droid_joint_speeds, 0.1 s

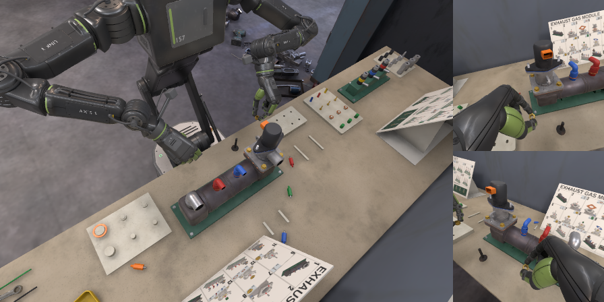R joints 90 76 -109 129 59 -34 65, 399 -185 147, -8 43 -90, 98 19 0, 2, tips 16 34 124, 16 59 125, 7 43 67, -10 42 60, -21 40 54. L joints 49 47 -66 138 27 -81 98, 398 79 150, 8 -43 -90, -99 -17 -1, 3, tips 15 -33 124, 16 -57 125, 7 -44 68, -9 -41 61, -21 -40 55. Torso joints 444. Base. Camera 769 -378 821, -40 35 -85, 58 81 6

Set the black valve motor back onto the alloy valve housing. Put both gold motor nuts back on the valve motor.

[0.40, -0.29, 0.31, -0.25, 1.12, -0.33, -0.80, 1.00, 0.000, 0.000, 0.000, 0.000, 0.000, 0.000, 0.000, 0.000, 0.000, 0.000, 0.000, 0.000, 0.000, 0.000, 0.000, 0.48, -0.31, 0.40, -0.06, 0.53, -0.85, 0.28, 1.00, 0.000, 0.000, 0.000, 0.005, 0.014, 0.000, 0.000, 0.000, 0.000, 0.000, -0.005, -0.011, -0.004, -0.010, -0.007, 0.000, 0.000, 0.000, 0.00]
